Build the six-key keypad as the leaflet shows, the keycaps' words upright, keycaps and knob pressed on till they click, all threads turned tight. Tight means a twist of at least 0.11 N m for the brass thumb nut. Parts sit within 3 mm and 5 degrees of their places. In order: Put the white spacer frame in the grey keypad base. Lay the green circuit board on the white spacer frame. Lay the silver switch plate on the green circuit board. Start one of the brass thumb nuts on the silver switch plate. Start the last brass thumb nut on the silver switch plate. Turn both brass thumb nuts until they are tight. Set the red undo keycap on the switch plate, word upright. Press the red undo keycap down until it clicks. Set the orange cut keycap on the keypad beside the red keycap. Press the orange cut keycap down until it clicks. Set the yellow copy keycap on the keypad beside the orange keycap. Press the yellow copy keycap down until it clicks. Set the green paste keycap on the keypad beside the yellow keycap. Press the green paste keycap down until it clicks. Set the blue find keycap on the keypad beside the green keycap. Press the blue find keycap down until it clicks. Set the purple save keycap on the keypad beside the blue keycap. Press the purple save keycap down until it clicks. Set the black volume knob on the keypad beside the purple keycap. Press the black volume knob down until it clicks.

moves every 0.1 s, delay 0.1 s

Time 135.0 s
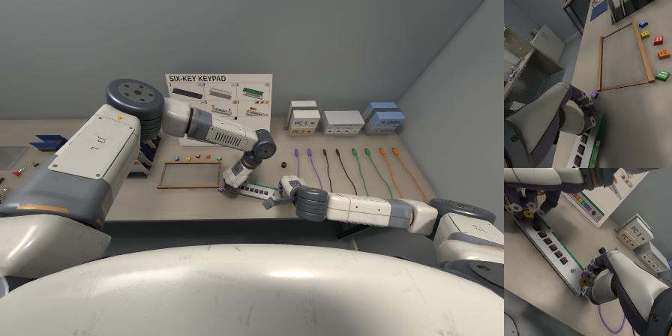C558 R530645311500600500490500600010t512534624i524561625m506556624r489543556l478542551e615595272 L483645323500600500587500549011t518465625i524441625m506438625r490457556l478458551e439556321 E500558

R499500501500500500500t500497500i500504500m500504500 Lt500503500i500497500m500497500
R499501501t501496500i500505500m500505500 Lt499504500i500496500m500496500
hold
Ri500501500m500502500 Lm500499500
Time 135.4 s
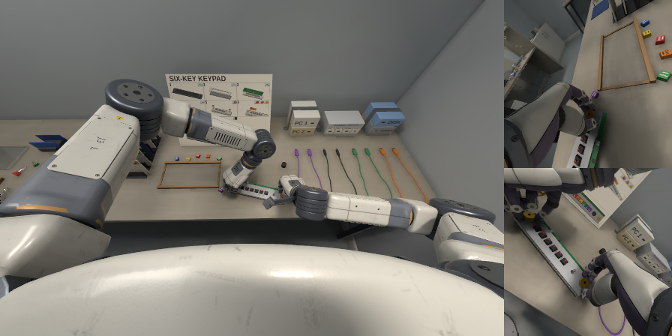C558 R530645311500600500490500600019t511530624i524566625m506561624r489543556l478542551e615595273 L483645323500600500587500549019t518469625i525437625m506434625r490457556l478458551e439557321 E500558

Ri500499500 L500499500t499502500m500501500r500501502l500501502
Rt502499500 Lt498502500i499499500r500501503l500501503
Lr500500505l501502506
Rt502499500i500499500 Lr500500505l500501504
Rt502499500 Li500499500r500501503
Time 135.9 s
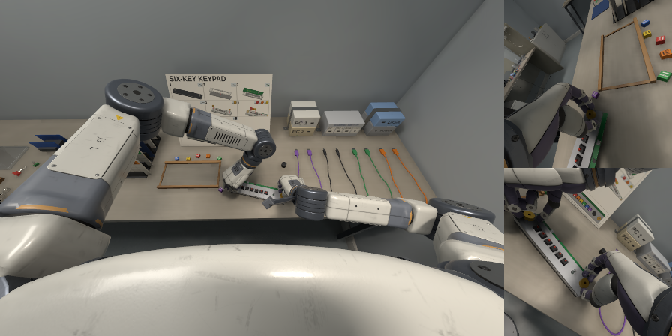C558 R530645311500600500490500600020t512529624i524565625m506561624r489543556l478542551e615595273 L483644323500600500587500549021t516471625i524435625m506435625r490458560l478460555e439556321 E500558

Lt499500500r500500502l500500502
Lr500500502
R500501500500499500500 L500500500500499500500
R500499500500493500500 L500499500500493500500r500500502l501500501
R500496500500483500500 L500497500500483500500
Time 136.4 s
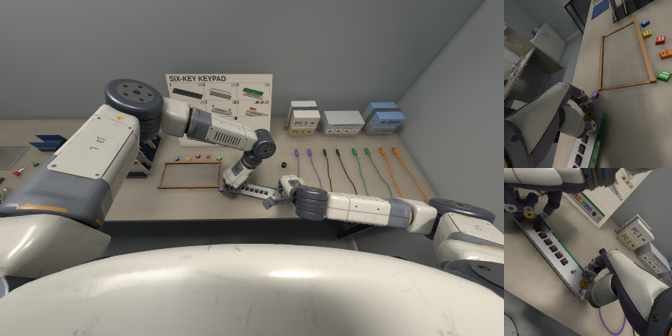C558 R530645311500600500489500599020t514528624i524564625m506561624r489543556l478542551e616595272 L483644323500600500586500550022t515472625i524435625m506435625r490458564l478460558e439557321 E500558

R500493500500470500500m500502500r500500501l500500501 L500495501500469500500r500501501l500500501
R501492500500457500500i500501500m500503501r500498504l501498504 L500493501500455500500r500501501e478505497
R501493500500450500500r501497505l500499503 L500494501499446500500l500501501e470505495
R501495501500452501500t501501501m500502501r500499506l501498505 L499497500499442500500r500501501e464506493
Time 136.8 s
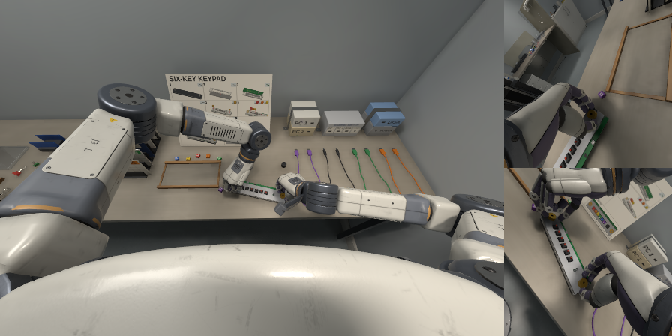C558 R530643311501600500447500585021t514528624i524565625m506564625r490541558l478541553e625582272 L483642323500600501554500584022t515472625i524435625m506435625r490459565l478460559e431559320 E500558

R500497501500457501500r500500503l500500503 L499502500500447500500
R500499501500462501500r500500502l500500503 L499508500500457500500
R499503501500469501500r500500502l500500502 L499509500500473499500
R500509501500477501500 L500506500500487499500
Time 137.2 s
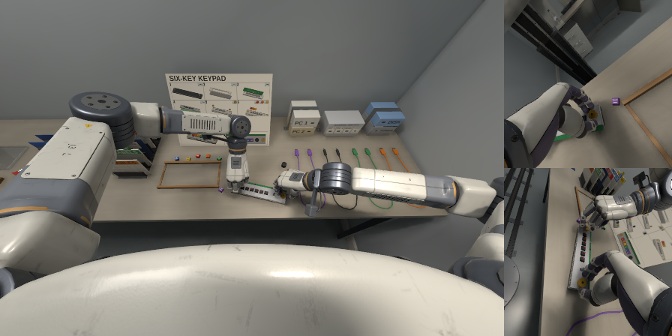C558 R530642311500600500410500543021t515529625i524565625m506565625r490540563l478540557e627571276 L483644323499600500491500600022t515472625i524435625m506435625r490460566l478461560e419562317 E500558

R501511501500486500500r500500502
R501507500500493500500r500500502l501500501
R500502500
hold
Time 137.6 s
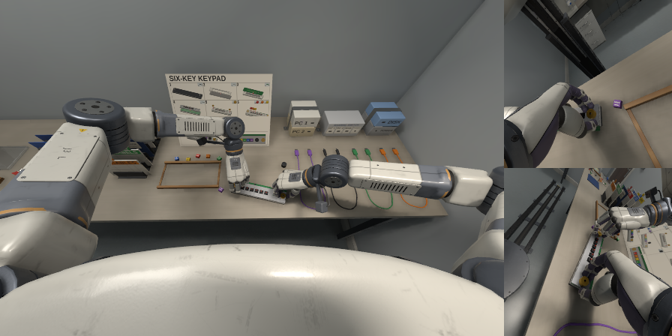C558 R530645311500600501404500527021t515529625i524565625m506565625r490540565l478540559e626570278 L483644323500600500485500599022t515472625i524435625m506435625r490460566l478461560e418563316 E500558

Rl500499501
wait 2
Rm501501500
hold
R500501499
hold
Ri500501501
hold
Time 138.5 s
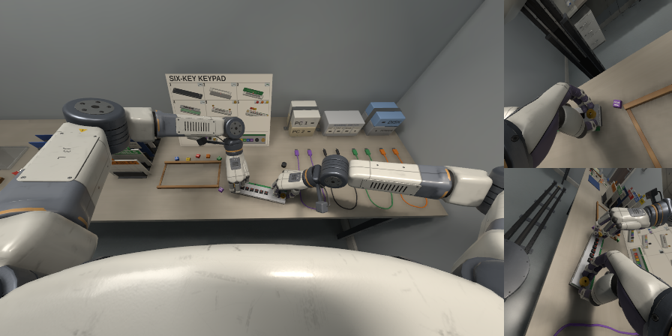C558 R530645311500600500404499527022t515529625i523565626m507566625r490540566l478539560e626570278 L483644323500600500485500599022t515472625i524435625m506435625r490460566l478461560e418563317 E500558

hold
R500501499499501500500t500506500i500495500m500495500 L500501500500501500500t500494500i500505500m500505500
R500501498499502500500i500494500
R500501498500502499500t500506500i500494500m500495500 L500501500500502501500t500494500i500505500m500505500
Rt500501499i500499499m500495500 Li500500499m500499500
R500502498500501500500t501507498i500495498m499498499 L500501500500502500500t501491497i499505498m500504498r500500499
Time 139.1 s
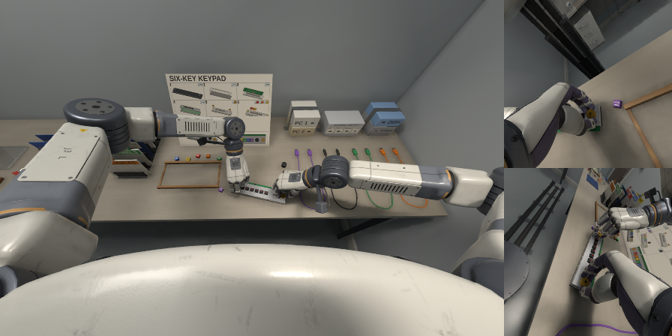C558 R530644311500600500404500529014t514532625i524562627m507561626r490540566l478539560e626570278 L483644323500600500487500599015t515467625i524438626m506438626r490460566l478461560e419563317 E500558

R500502499499503500500t502515495i499491497m499494497r500500498l501501498 L500501500500503500500t501483494i498509497m500508496r500500497l501500497
R501501499500509500500t503523492i498487496m499491495r500500497 L500501500500509500500t502478491i498513496m500512495e508496503
R501501499500515499500t504524491i498487496m500490496l501500497 L500500500500515500500r500500497
R501501499500520500500r500500497l501500497 L500500500500520500500r500500497l501499497
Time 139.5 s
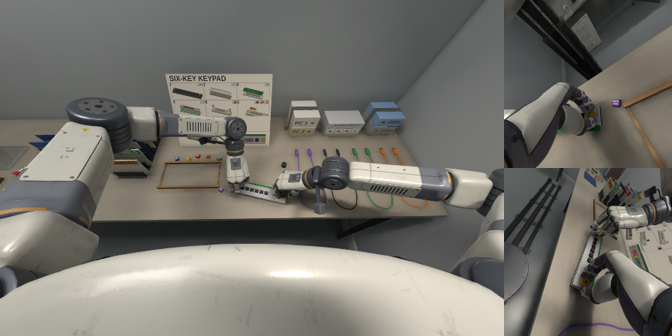C558 R530645311500600500407500536012t513534624i524561626m506560625r490541564l479540558e627572276 L483645323500600500495500600011t516465624i524438625m506439625r491460563l479461557e421562318 E500558

R500501500500522500500t506522492r500500497 L499500500500521500500t500480492m500509496
R500501500500522500500m499489495r500500497l500500498e498513492 L499500500500521500500t498480492r500500497l500500498
R500501500500522499500t508522492r500500497l500500498 L499500500500522500500r500500497l500500498
R500501500500522499500 L499500500500522501500
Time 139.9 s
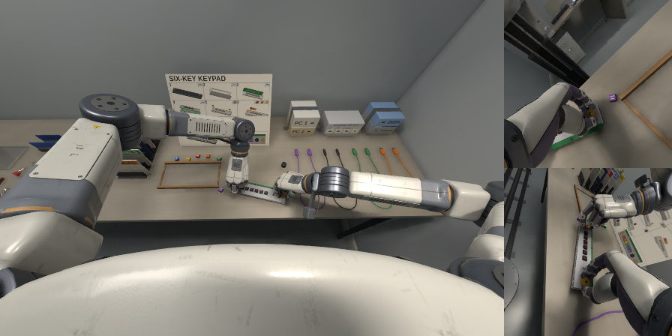C558 R530645311499600500420499561011t510535624i525560625m507561625r490540560l479539555e626577273 L483645323500600500523500597011t520466624i524438625m506441625r491460560l479461554e427562319 E500558

R500501500500521500500t511522492r500501497l500501498 L499500501500521501500t495479492r499499498l500499498e516494504
R500501500500515500500 L499500501500515500500
R500500500500508500500 L499500500500508500500
R500500500500504499500t514521492i496489496m499489495r500501499l500501498 L499500500500503500500t494479492m500508497r500499499l500499499
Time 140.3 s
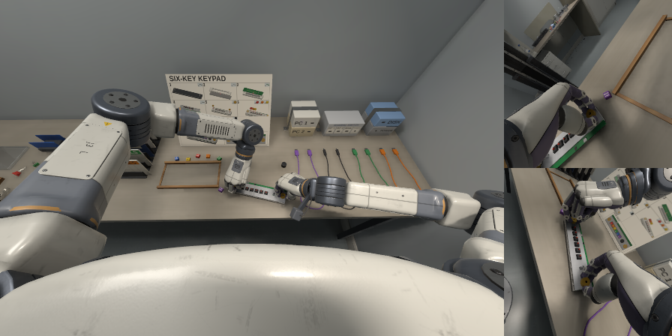C558 R529645311499600500437499577009t509536624i525559625m506561625r490541557l479540553e625582271 L483645323500600500545500589011t519466624i525439625m506441624r490459558l479460552e431560320 E500558

R500501500500503499500 L499500501500502500500
R500501500500503499500 L499500501500502500500
R500500501500503500500t515522492i497488496r499501499 L499500501500502500500r500499499
hold
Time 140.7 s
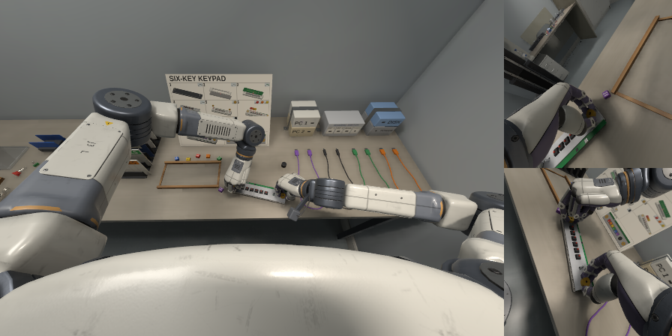C558 R529645310500600500440500580010t513535624i524560625m505561625r490542557l478541551e625583271 L483645323500600500548500588011t516465624i525439625m506441625r490459557l478459551e432560320 E500558

hold
R501501501t507522491
hold
hold
Rt505521491i497488495r500501500
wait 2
L500500500
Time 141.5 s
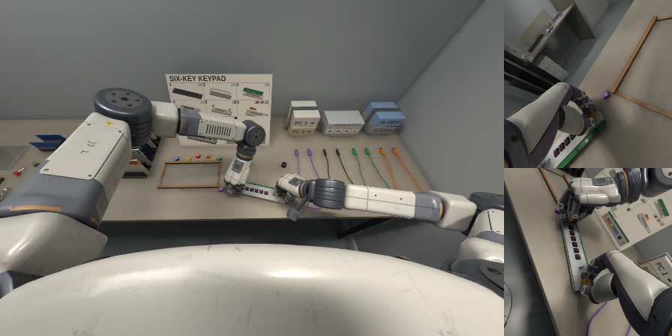C558 R530645310499600500440500580010t516535624i524560625m506561625r490543556l478541551e625583271 L484645323500600500549500587011t516465624i525439625m506441625r490458556l478459551e432560320 E500558

hold
hold
hold
Rt505521492m501488494
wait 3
R501500501500499499500t503515495i498492497m499491496 L499500500500499500500t498485495i498508498m500505498r500499500
Rt501504499i499497499m500497499 L499500501t499496499i499502500m500501500
R500501501500499500500t500499500i500501500m500501500 Lt500501500i500499500m500499500r500501500
Rt500497500i500503500m500503500 Lt500503500i500497500m500497500r500501500
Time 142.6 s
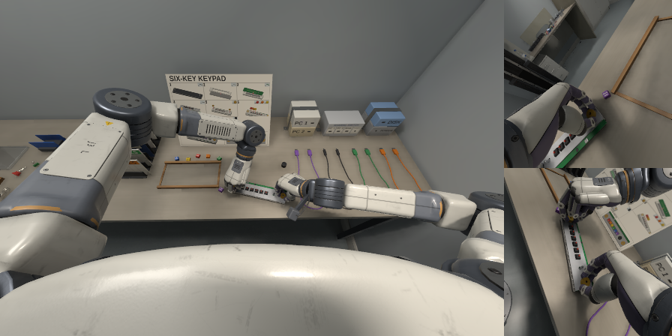C558 R530645310500600500439500579012t516534624i524560625m506562625r490543556l478541551e625583271 L483645323500600500548500588012t516466624i524438626m506440625r490457556l478459551e432560320 E500558

Rt500496500i500504500m500504500 Lt500504500i500496500m500496500
L499500501i500497500
Ri500503500m500503500 Li500499500
R500501500 L500499500
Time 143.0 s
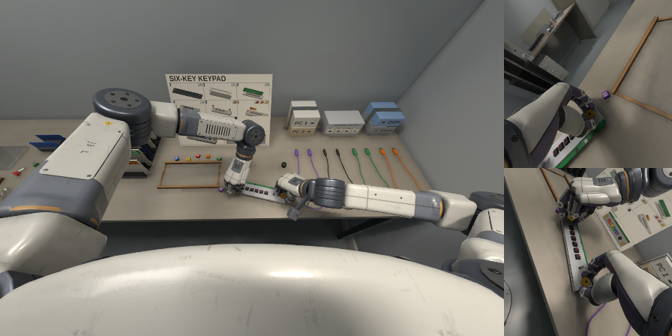C558 R530645311500600500439500579019t516530624i524563625m506565625r490543556l478541551e625583271 L483645323500600500548500588020t516470624i525434626m506436625r490458556l478459551e431560320 E500558

Ri500503500
hold
Lt500501500
Rm501501501 Lr500502503l501502502
Ri500501501 Lt499501500m500499500r500501506l500502505
